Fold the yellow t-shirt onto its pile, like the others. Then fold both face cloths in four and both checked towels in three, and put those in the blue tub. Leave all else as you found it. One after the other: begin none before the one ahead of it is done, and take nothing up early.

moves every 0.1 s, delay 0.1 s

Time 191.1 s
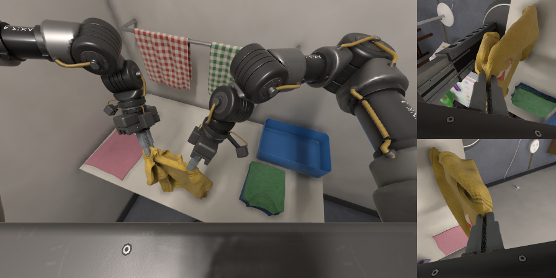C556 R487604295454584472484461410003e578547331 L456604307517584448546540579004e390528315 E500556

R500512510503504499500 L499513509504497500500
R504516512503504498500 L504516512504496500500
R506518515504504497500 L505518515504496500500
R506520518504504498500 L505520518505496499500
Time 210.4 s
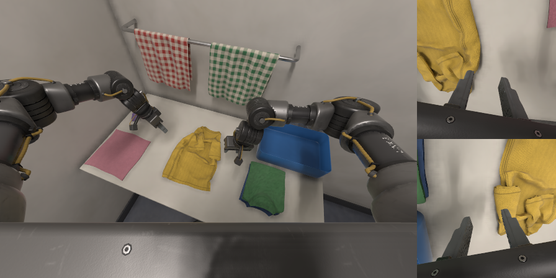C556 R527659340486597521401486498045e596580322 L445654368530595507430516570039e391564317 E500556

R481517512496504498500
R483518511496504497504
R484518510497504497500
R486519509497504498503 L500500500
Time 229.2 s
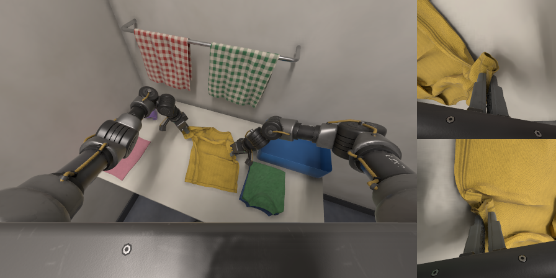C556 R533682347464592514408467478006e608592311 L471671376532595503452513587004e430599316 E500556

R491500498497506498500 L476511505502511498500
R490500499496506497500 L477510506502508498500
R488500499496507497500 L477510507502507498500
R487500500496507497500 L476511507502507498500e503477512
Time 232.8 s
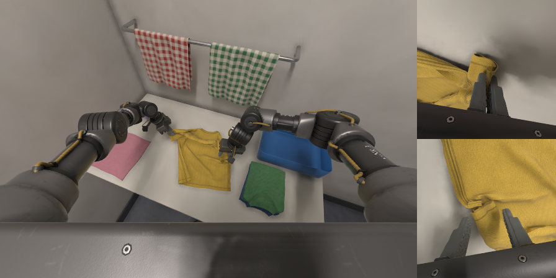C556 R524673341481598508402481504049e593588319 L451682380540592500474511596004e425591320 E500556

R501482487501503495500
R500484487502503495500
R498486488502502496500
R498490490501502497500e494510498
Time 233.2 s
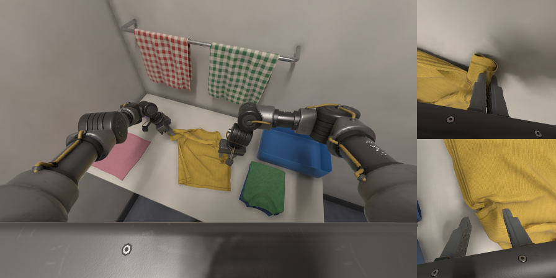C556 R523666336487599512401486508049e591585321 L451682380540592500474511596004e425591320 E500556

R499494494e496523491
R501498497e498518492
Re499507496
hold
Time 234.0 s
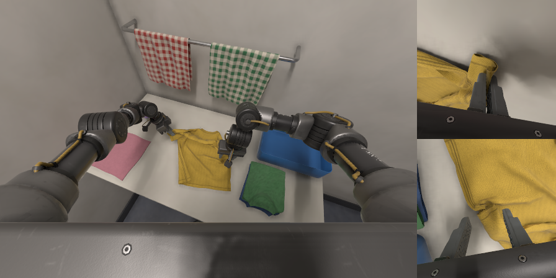C556 R523664334489599512401488509049e590592318 L451682380540592500474511596004e425591320 E500556

R500499505500498499500e497494504
R499500511500496499505e496488507
R498503517499494499500e495484509
R499506519498492499504e494484509
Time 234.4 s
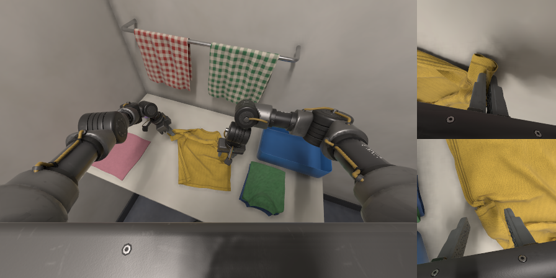C556 R523665339490599511401489503054e588587321 L451682380540592500474511596004e425591320 E500556

R500507521498491499500e492484509
R500509521498491499504e490488507
R499510518498490499500e488495504
R499512515498491499500e487499503
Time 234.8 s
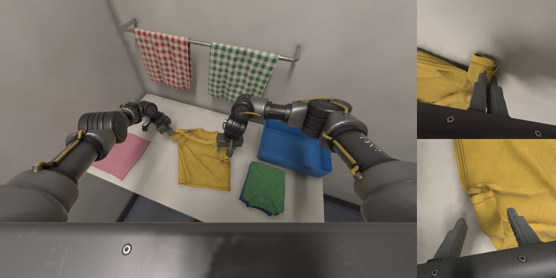C556 R523669347490599506401491489062e584582324 L451682380540592500474511596004e424591320 E500556

R499513512499494498500
R499515510499497498500
R499517508499499498500
R500519507500500498500
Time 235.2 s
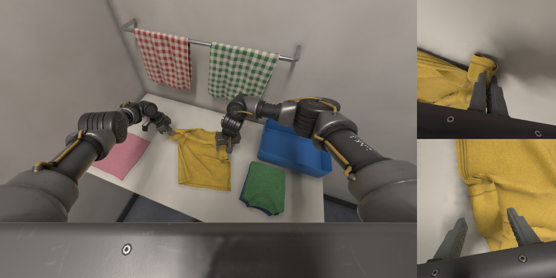C556 R522675352493600503402493483062e577584324 L451681380540592500474511596004e425591320 E500556

R499520506500500498500
R500518503
R499513501500500499500
R500508501
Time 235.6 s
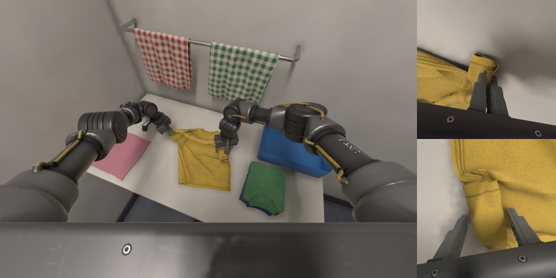C556 R522683354495600503402496483062e572587323 L451681380540592500474511596004e425591320 E500556

hold
hold
hold
R501502494
R501503490499500500500
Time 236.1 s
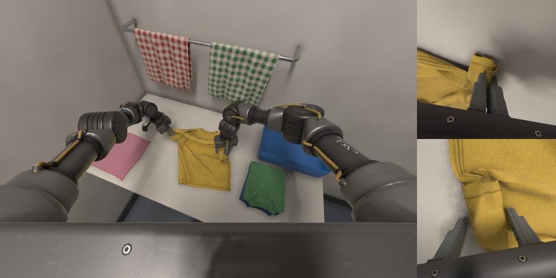C556 R522684354495600503401496483062e572588323 L451681380540592500474511596004e424591320 E500556

R501502492
hold
hold
hold
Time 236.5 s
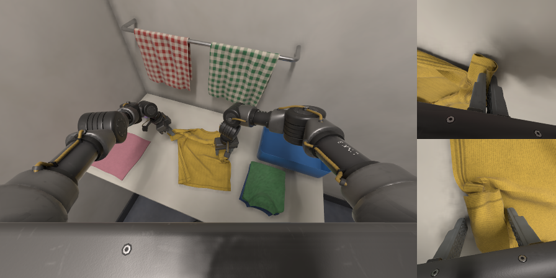C556 R522685351495600502401496483062e573589322 L451681380540592500474511596004e425591320 E500556

R500500500500500500494
hold
hold
R500500500
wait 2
R500500500500500500492
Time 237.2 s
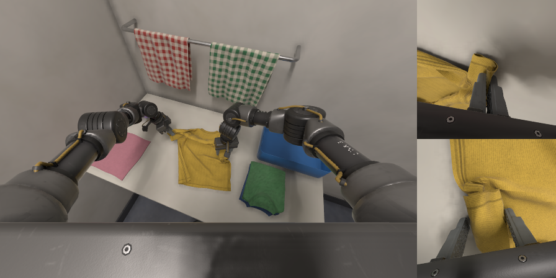C556 R522685351495600502401496483056e573589322 L451681380540592500474511596004e424591320 E500556

hold
R500500500500500500492
hold
hold
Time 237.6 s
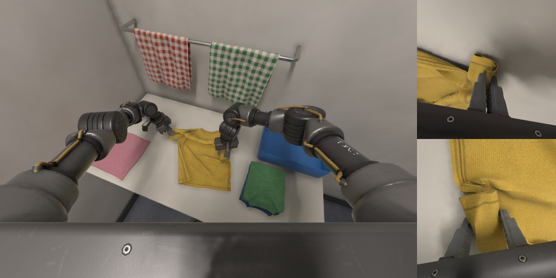C556 R522685351495600502401496483040e573589322 L451681380540592500474511596004e424591320 E500556

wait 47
R500500499500500500492
hold
R500500500
hold
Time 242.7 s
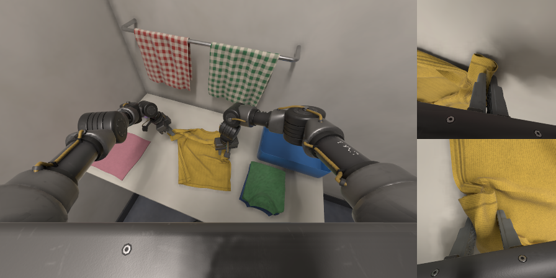C556 R522685351495600502401496483032e573589322 L451681380540592500474511596004e424591320 E500556

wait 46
R500500500500500500492
hold
hold
hold
hold
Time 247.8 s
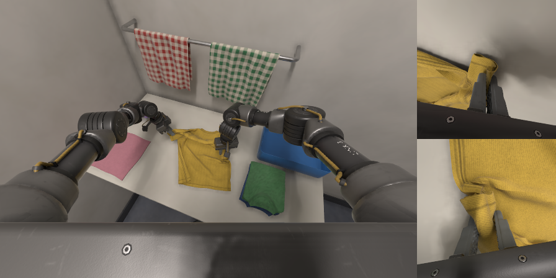C556 R522685351495600502401496483024e573589322 L451681380540592500474511596004e424591320 E500556

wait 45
R500499500500500500492
hold
hold
hold
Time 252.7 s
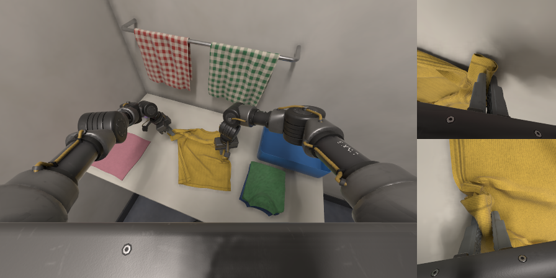C556 R522685351495600502401496483016e573589322 L451681380540592500474511596004e424591320 E500556

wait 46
R500500499500500500493
hold
R501500500500500500493
hold
R500500500500500500497
hold
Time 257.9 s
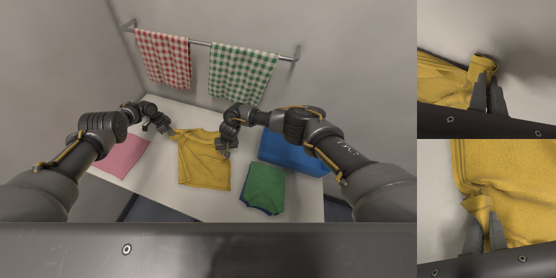C556 R522685351495600502401496483007e573589322 L451681380540592500474511596004e424591320 E500556

hold
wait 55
R501496500
R502492500501498501500
R504487500501497502500
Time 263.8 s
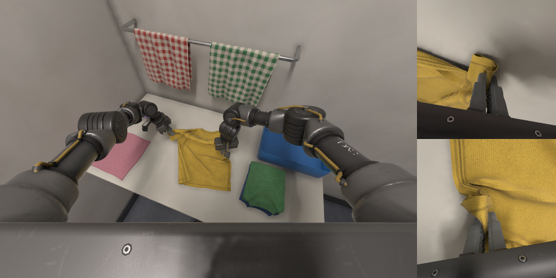C556 R523684351495600502402496483007e574588323 L451681380540592500474511596004e425591320 E500556

R505485500501496503500
R507487501502495503500
R509491501502494503500
R511495501502491504500e521493499
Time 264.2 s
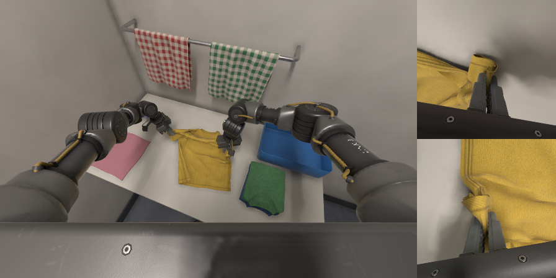C556 R525678351491600504403492476007e582586323 L451681380540592500474511596004e424591320 E500556

R513498501503489504500
R516500502504489504500
R517500502504489505500
R518500502504489505500
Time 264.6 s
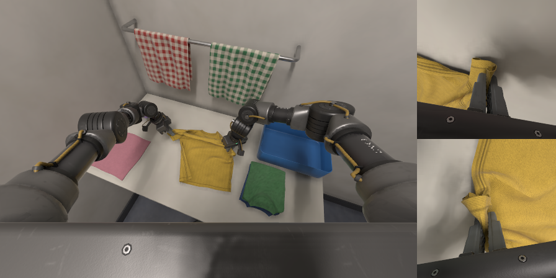C556 R531678352484598507409488461007e593584321 L451682380540592500474511596004e425591320 E500556

R517500502503490504500
R514500502502493503500
R511500502502495502500
R507500500501497500500
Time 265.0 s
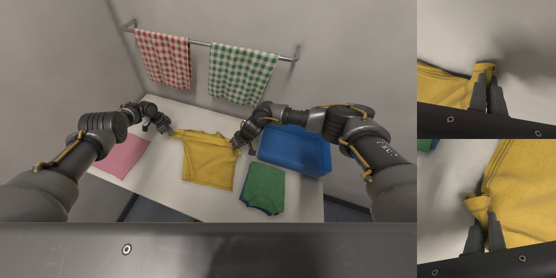C556 R537678353477597509415485449007e601583318 L451681380540592500474511596004e424591320 E500556

hold
R501500500
hold
hold
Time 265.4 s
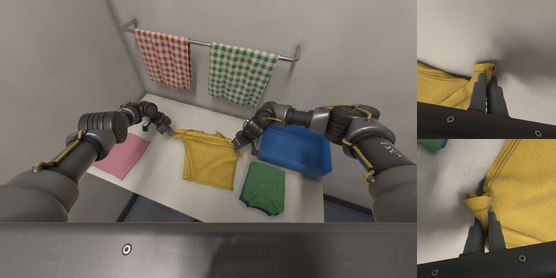C556 R538678353477597509417485447007e601583318 L451681380540592500474511596004e425591320 E500556

hold
hold
R500507500 L498503501
R500513500 L498506501501500501500e501510495
R499516499 L498508500e502512494
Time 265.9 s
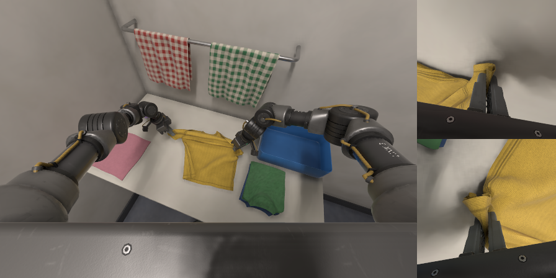C556 R538680354477597509417485447007e600585318 L451683380540592500474511596004e425593319 E500556

R499515499 L498508501e502510495
R500510499 Le502506497
L499502500
hold
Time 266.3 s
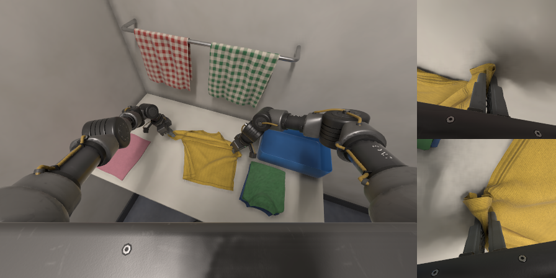C556 R538685353477597509417485447007e599587318 L451685380540592500474511596004e425596317 E500556

hold
hold
R501499499499500499531 L498499501500500501535
R502499499 L497498501e499504498
R502499499 Le499507496
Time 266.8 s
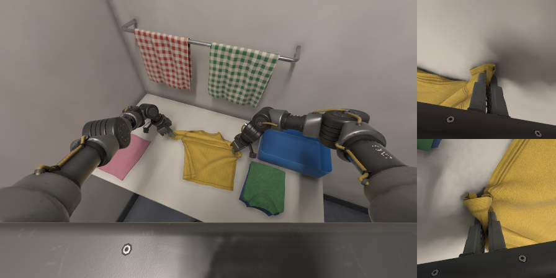C556 R538684353477597508417485447007e599587318 L451685381539592500474511596009e425596317 E500556

R502498499 L497498501500500500500
R501497500 Le501505497
L499499500
R501499499 L499499500e501507496
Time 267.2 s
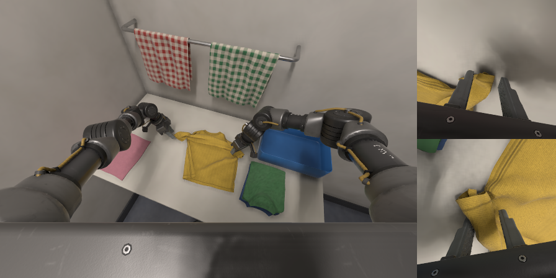C556 R539684353478597508416485447038e599587318 L450684381539592500474511596039e425598316 E500556

R501498499 Le501506496
L500499500
hold
hold
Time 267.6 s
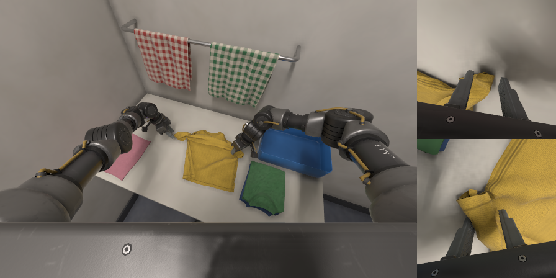C556 R539683353478597508416485447038e600586318 L450684381539592500474511596039e426600315 E500556

R501493499501499500500 L498493499501501500500
R502485499501497500500 L496484497502502500500
R502475498501494500500 L494475494503503500500
R502470496502492500500e511479504 L493470493504503500503
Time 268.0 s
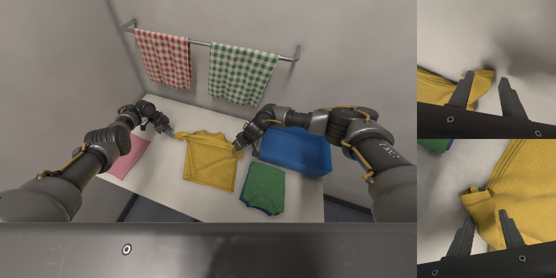C556 R539677352477597508419486443038e602583318 L448677380539592502477508597039e424603313 E500556

R503474496502491500500 L494472494504503501500
R503484495502489499500 L496479495503504501500
R502492495502487499500 L498486496502503500500
R501497495501485499500 L499491497501502500500
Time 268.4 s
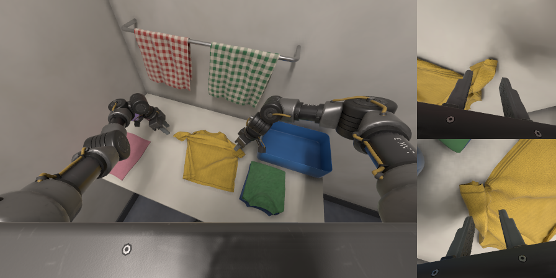C556 R541669351477597508429489430038e606576319 L446668378537593506481502598042e423605311 E500556

R501500494501484498500 L499493497500502500500e503499501
R501500494502484498500 L500492498e508501500
R500500494502484498500 L500491499501502500500e517505498
R501500493502484498500 L500493498e523508497
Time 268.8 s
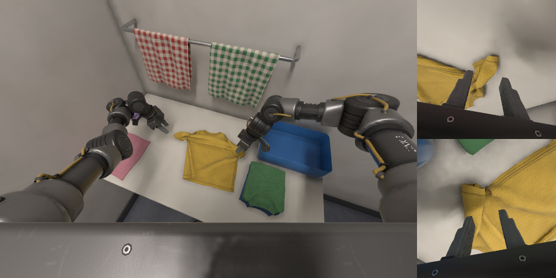C556 R541669348478597505448493415038e606575320 L446664377538592506484501599042e427606311 E500556

R500500492502484498500 L500495496500501501500e522507497
R501500492502485498500 L499496496500501501500e518504499
R500499492502485499500 L499495498e515502500
R500500491501484498500 L499495498500501501500e514501500
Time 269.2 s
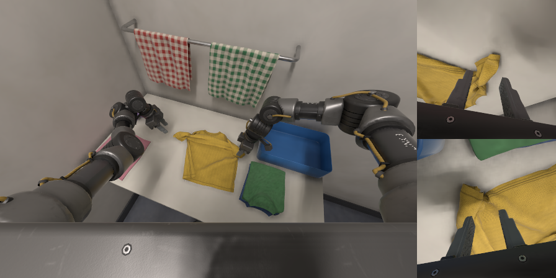C556 R541669345479598503470497405038e605573320 L445662376537593505485500599042e435608310 E500556

R500500491501484498500 L499495498500502501500e513500500
R499500490502484498500 L500495498e512500500
R499500489502484498500 L500495498501501500500e511499500
R499500490502485498500 L500496498501501501500e510499500
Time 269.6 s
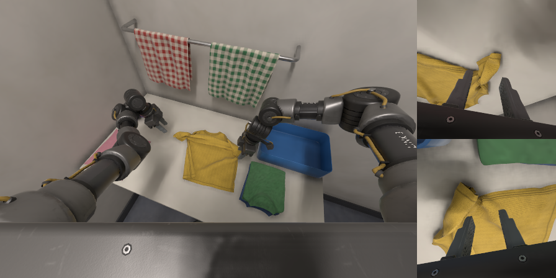C556 R541669340482598501494500400038e604572321 L445660375537593505487499599042e440608310 E500556

R498499489502485499500 L500497498501502501500e509500500
R498499488502484499500 L500497498e509500500
R498500488502484498500 L500497498500501500500e509500499
R497500488502484498500 L501497498500501500500e509500499
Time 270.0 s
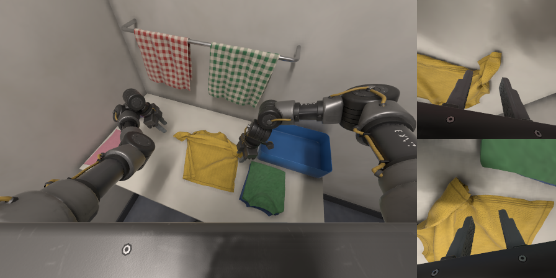C556 R540669335484599500517503402038e603570322 L445659374536593505489498599042e444608310 E500556

R497500487501484498500 L500497498501501500500e509501499
R498500487501484498500 L500497499501502501500e509502498
R497500486502484498500 L501498499e508503496
R497500486502484498500 L501498499500501501500e508503496
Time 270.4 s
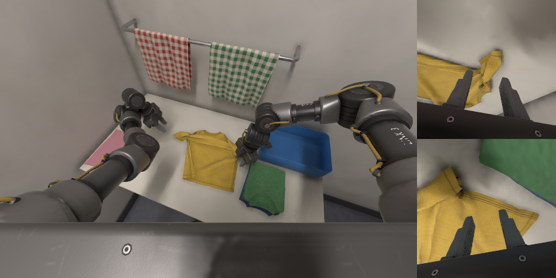C556 R539669330487599499541505409038e601569323 L445658374536593505491498600042e448608309 E500556

R496500486502485498500 L500498499501501500500e507503496
R496500485502485498500 L500498499501502500500e506502497
R496500484502484498500 L501498499e505502497
R495500484501484498500 L501499498501501501500
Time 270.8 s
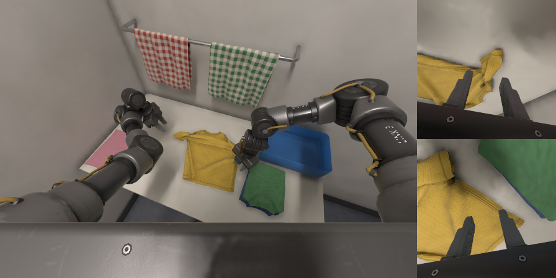C556 R538669323490600500561506421038e597569325 L446657373536593505493497600042e450610308 E500556

R495500484501485499500 L501499498501501501500
R495500483502485499500 L501499499
R495500483502484498500 L502499500500501500500
R494500483502484498500 L502499499501502500503e504503497
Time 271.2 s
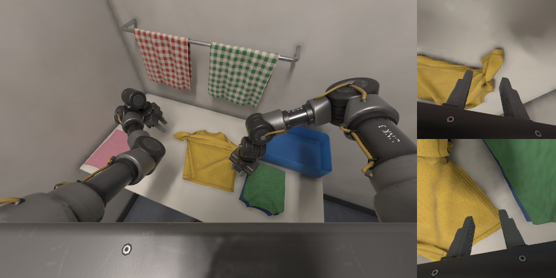C556 R535669316493600500578506438038e593569326 L446657373535593506495496600042e451610307 E500556

R494499484502486498500
R495500485501487498500 L501500499
R496500488501490499500e487498503 L501500499500501500500
R497500491501493499500e491498503 L501500500500501500503
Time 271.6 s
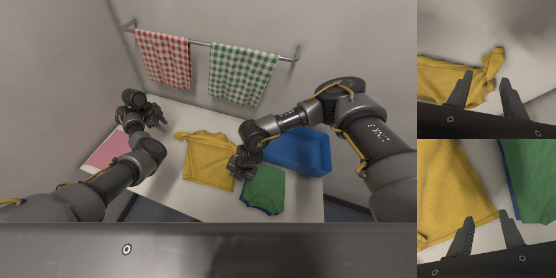C556 R533669310495600501589505454038e587570327 L447657373535593506497495600042e453611307 E500556

L500499500500500500503
R499500499500499500500 L500500500
hold
hold
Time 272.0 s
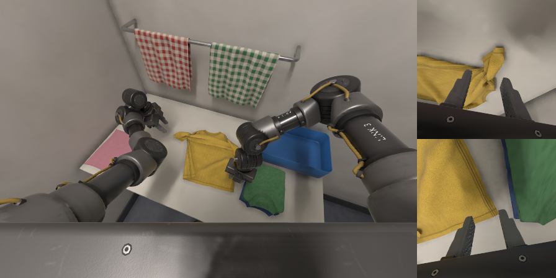C556 R533669309495600502590505457038e586569327 L447657373535593506497495600045e453611306 E500556

hold
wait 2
L500499501501500501500
L499498503501500502500
L498497505501499502500e498503498
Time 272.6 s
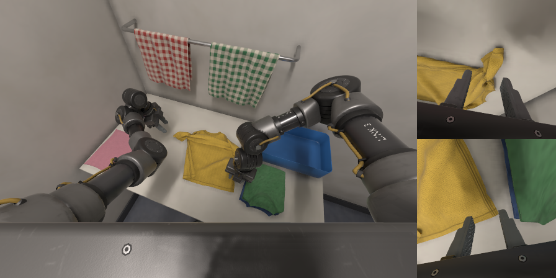C556 R533669309495600502590505457038e586570327 L447656373534594507497494600045e452611306 E500556

L497496507502498503500
L497495509503498504500
L497493511504498504500
L497493512504497505500
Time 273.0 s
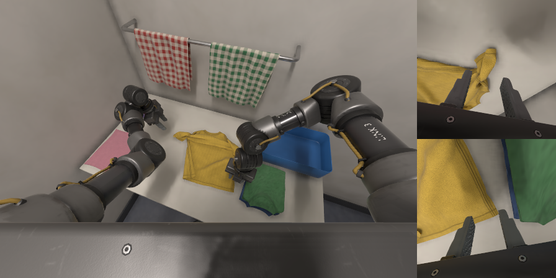C556 R533669309495600502590505457038e586569327 L445654377529595511494490599045e451611306 E500556

L497493513505497506500
L499493514505497506500
L500493515506497506500
L502493515506498506500
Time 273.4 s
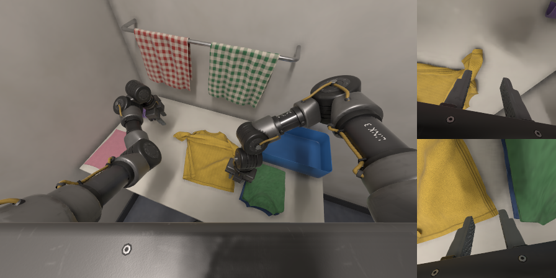C556 R533669309495600502590505457038e586569327 L445651383519596519491482598045e446612306 E500556

L504495514506498506500
L507497513507499506500
L510500511507499506500
L513502509507500505500
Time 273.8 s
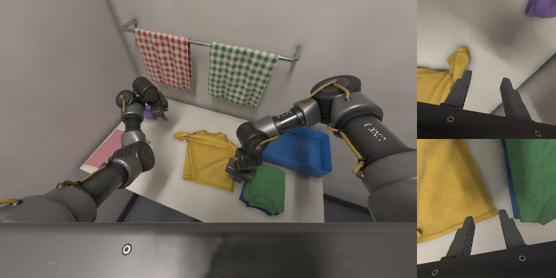C556 R533669309495600502590505457038e586569327 L448650389509595529491472596045e440614305 E500556

L517503508508502505500e486503497
L523500509509505504500e484500500
L532491512512511504500e487497503
L542479515515518504500e489493506
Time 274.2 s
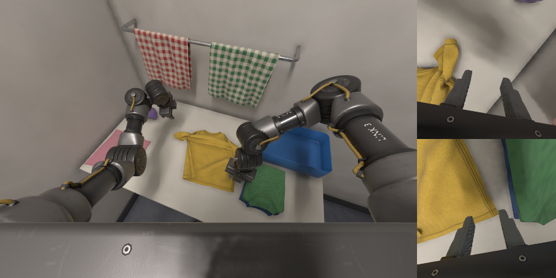C556 R533669309495600502590505457038e586569327 L458649393505591541502458591045e435614305 E500556

R501500499 L551474512516524503500e490490508
L558474505516528503500e489487510
L559482494513529503500e489488510
L557491483510530503500e489488509
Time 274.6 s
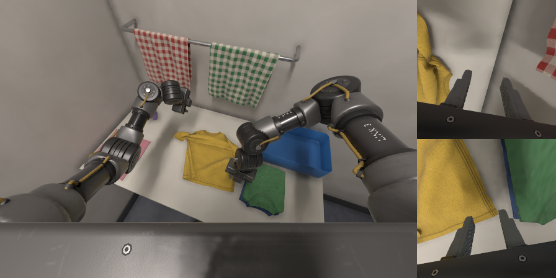C556 R533669309495600502590505457038e586570327 L481640395519581556536441572045e430609309 E500556

L554501473507531504500e489488508
L549510464504531504500e488487508
L541518455501531505500e487487507
L533522449499530505500e488487507
